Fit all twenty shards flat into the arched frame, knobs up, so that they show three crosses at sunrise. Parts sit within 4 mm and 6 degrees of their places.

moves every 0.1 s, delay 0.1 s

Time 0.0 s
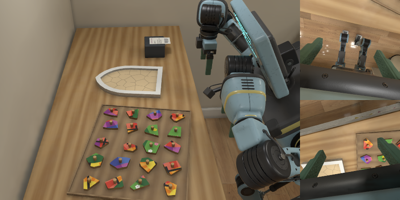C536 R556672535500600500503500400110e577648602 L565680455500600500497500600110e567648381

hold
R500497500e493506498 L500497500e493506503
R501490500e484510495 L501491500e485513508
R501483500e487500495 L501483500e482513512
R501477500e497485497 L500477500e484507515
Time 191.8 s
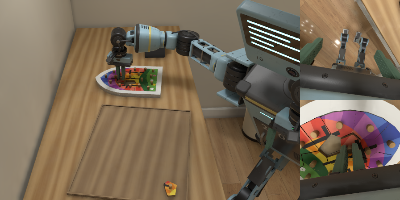C536 R465719585500600500403500524011e541669580 L589658394500600500434500575110e630640340

R499504499
R499503500
R499502500500499500500
R500502500
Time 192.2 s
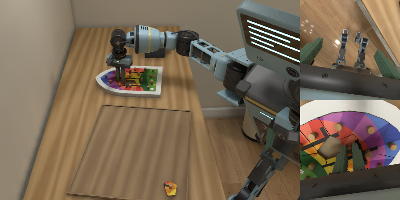C536 R465721584500600500403500524011e541669580 L589658394500600500434500575110e630640340

hold
hold
R500501500500500500516
hold
hold
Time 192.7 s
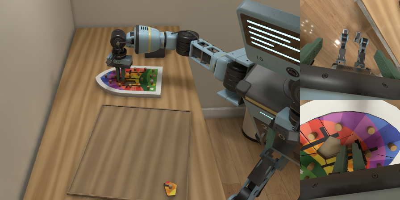C536 R465721584500600500403500523013e541669580 L589658394500600500434500575110e630640340

hold
R500496500500501500500
R500488500500502500500
R501484497500504500500
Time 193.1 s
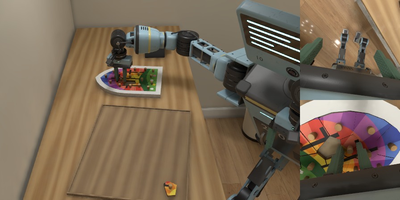C536 R465720584500600500403500524027e541669580 L589658394500600500434500575110e630640340

R504486489500506500500e503502503
R507491479500508500500e506504503
R510496467500509500500e508503504
R514498457500510500500e508502503
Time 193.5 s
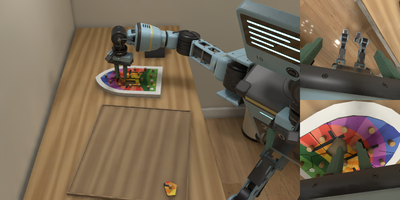C536 R467715578500600500406500534027e543670581 L589658394500600500434500575110e630640340

R517499451500510500500e507503503
R517500449499509500500e503503501
R517501448499509499500e499500500
R517501447499509499500e495500497
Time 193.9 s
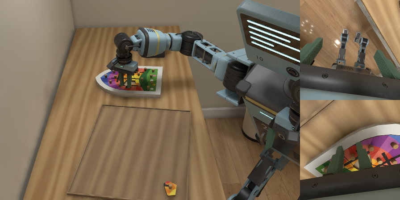C536 R474714557499600500412499547027e545670582 L589658394500600500434500575110e630640340

R518500447500510500500e492500496
R517499447500510500500e489500494
R518500447499509499500
R517500447499509499500
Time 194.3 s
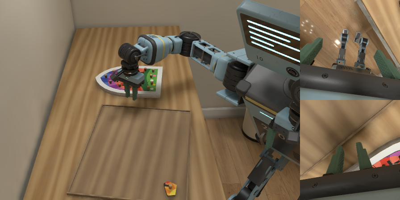C536 R481714533500600501419499559027e540670579 L589658394500600500434500575110e630640340

R517500448499509500500
R517500447499509500500
R517500447500510499500
R517501447500510499500
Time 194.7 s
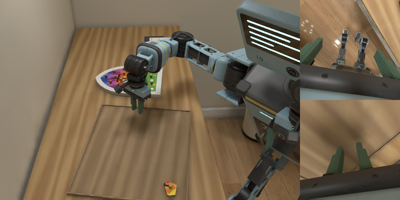C536 R489714511500600500428500570027e529667572 L589658394500600500434500575110e630640340

R518500447499510500500
R518500448499509500500
R517500448500509500500
R517500447500510500500e470491460 Le500500500
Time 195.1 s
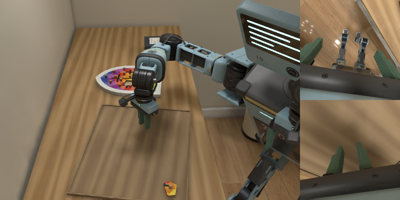C536 R496714487500600500439500579027e516665558 L589658394500600500434500575110e630640340

R517500447499510500500e472489457
R517499448499509500500
R518500448500509500500
R518500448500509500500
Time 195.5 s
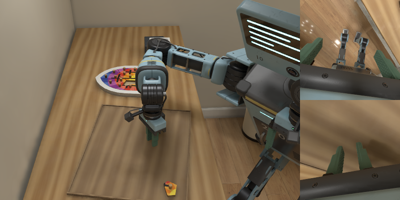C536 R503714464500600500451500587027e504661538 L589658394500600500434500575110e630640340

R518500447500510500500e484493446
R517500448499510500500e489492447
R516500450499509500500
R515501455500509500500
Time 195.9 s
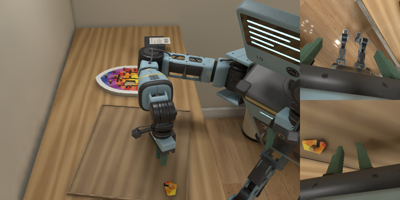C536 R511714441500600500464500593027e499658514 L589658394500600500434500575110e630640340

R513505462500509500500
R510507472499507500500
R506508483499505500500
R503506491499503500500
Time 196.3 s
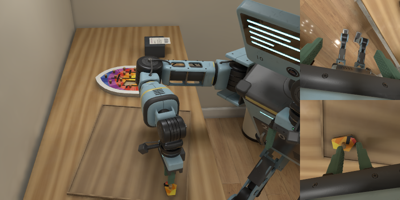C536 R516717427500600500475500597027e499659500 L589658394500600500434500575110e630640340

R501503496
hold
R500500500500500500500
hold
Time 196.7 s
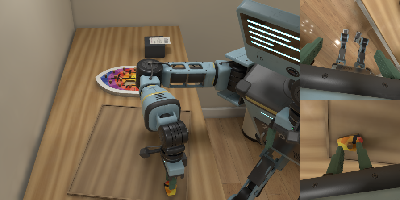C536 R516718425500600500477500597027e499660499 L589658394500600500434500575110e630640340

R500501501
R500505501
R499508500
R499509500
R500508500
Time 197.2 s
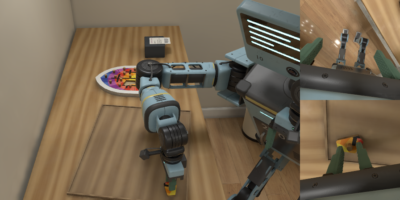C536 R516721425500600500477500597027e499661499 L589658394500600500434500575110e630640340

R500506500
R500503500
hold
R500501500500500500479
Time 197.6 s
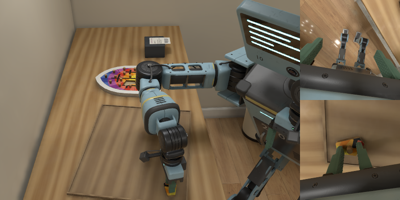C536 R516722425500600500477500597027e499662499 L589658394500600500434500575110e630640340

hold
R500500500
hold
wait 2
R500490500e500493501
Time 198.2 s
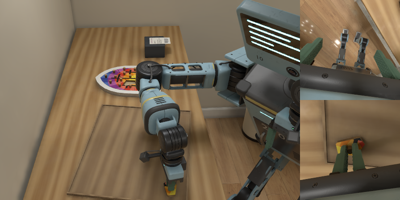C536 R516722425500600500477500597011e499662499 L589658394500600500434500575110e630640340

R500480501e501486501
R499476506500496500500e501487505
R497478512500491500500
R493487525500488500500
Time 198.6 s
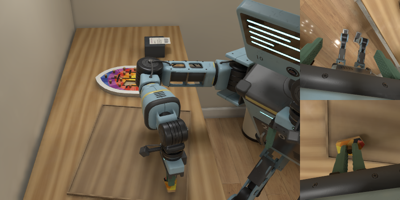C536 R516714427500600500473500596011e499657502 L590658394500600500434500575110e630639340

R489491536500486500500
R487496546500485500500
R486499552501485500500
R485500553501485500500
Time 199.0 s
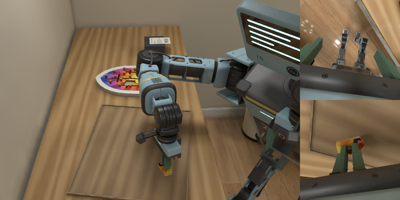C536 R512711441500600500456500590011e499658516 L589658394500600500434500575110e630640340

R485500553500485500500
R486500553500485500500
R486500553501485500500
R485500554501485500500
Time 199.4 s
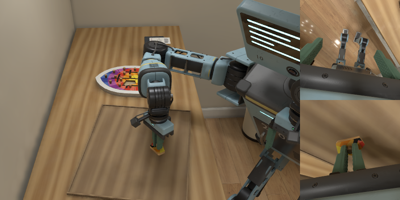C536 R506711464500600499437500577011e506661541 L589658394500600500434500575110e630640340

R485500554501485500500
R486500553500485500500
R485500553500485500500
R485500554501485500500e534508534
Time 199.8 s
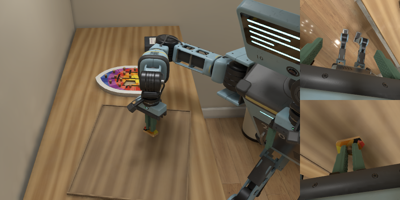C536 R499711490500600499419500559011e522665566 L589658394500600500434500575110e630640340

R485500553501485500500e533511530 Le498501501
R485500553500485500500
R485500553500485500500
R486501554501485500500
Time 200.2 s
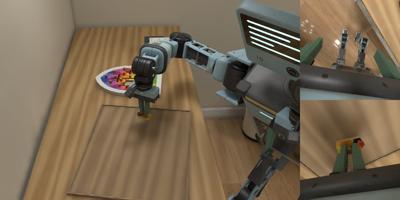C536 R493711514500600499408501539011e537669577 L589658394500600500434500575110e630640340

R485500553501485500500e526506515
R485500553501485501500e523508512 Le501497501
R486500553500485500500
R486500554500485500500e517496509
